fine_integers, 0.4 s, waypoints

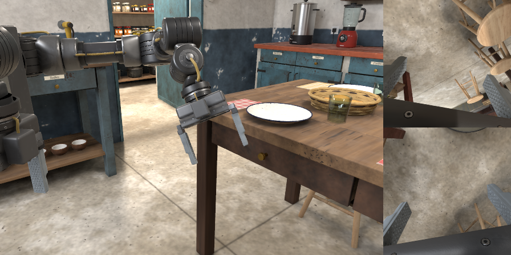R 368 -212 842, 0 0 -100, 0 100 0, 110. L 637 76 814, 40 -37 -84, 91 7 40, 110. Camera 656 -510 1084, -12 93 -35, 99 13 0
36775,-21236,84196,2,-31409,22,11000,63723,7563,81389,18242,18023,275,11000

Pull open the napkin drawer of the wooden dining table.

36755,-21207,84209,4,-31414,7,11000,65066,7964,82821,22126,16473,4647,11000
